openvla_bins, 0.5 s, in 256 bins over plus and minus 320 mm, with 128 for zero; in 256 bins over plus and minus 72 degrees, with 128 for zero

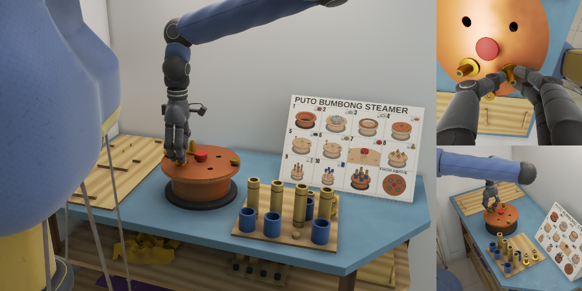R -116 24 1305, 1 92 40, -26 38 -89, 12, tips 0 -17 177, 15 18 179, -15 16 179. Base. Camera 696, 0 -92 -40

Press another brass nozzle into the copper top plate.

129 128 129 128 128 128 0 128 133 126 128 125 127 128 125 127 128 128 128
